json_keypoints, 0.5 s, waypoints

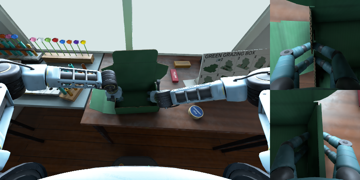R 506 -125 32, 60 2 -80, 4 -100 1, 22, tips 18 -18 132, 19 20 131, -19 23 131, -19 -26 131. L 475 114 51, 21 1 -98, 1 -100 -1, 0, tips 20 0 126, 19 -13 129, -19 -7 127, -19 5 126. Base. Head 0 54. Camera 126 0 617, 59 0 -81, 0 -100 0
{"right": {"points": [434.6, -126.9, 128.7, 505.4, -103.3, 32.3, 507.2, -145.7, 32.6], "thumb": [18.3, -18.3, 131.7], "index": [18.6, 20.3, 131.4], "middle": [-18.6, 23.0, 130.8], "ring": [-18.6, -26.0, 131.2]}, "left": {"points": [450.2, 112.9, 168.2, 475.1, 104.0, 50.8, 474.9, 124.0, 50.9], "thumb": [20.1, -0.2, 126.3], "index": [18.6, -12.5, 128.9], "middle": [-18.6, -7.0, 127.2], "ring": [-18.6, 5.3, 126.2]}, "base": [0.0, 0.0, 0.000], "head": [0.001, 0.942]}

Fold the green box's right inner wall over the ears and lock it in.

{"right": {"points": [445.5, -131.3, 136.6, 506.7, -118.2, 33.7, 507.6, -138.1, 33.6], "thumb": [18.2, 13.7, 113.2], "index": [18.6, -24.0, 103.7], "middle": [-18.6, -21.3, 105.4], "ring": [-18.6, 18.0, 108.4]}, "left": {"points": [450.8, 115.5, 166.0, 475.5, 105.4, 48.6, 475.3, 125.4, 48.5], "thumb": [19.7, -20.3, 111.2], "index": [16.6, 23.5, 102.9], "middle": [-20.6, 22.0, 107.3], "ring": [-20.6, -23.7, 103.2]}, "base": [0.2, -0.1, 0.000]}
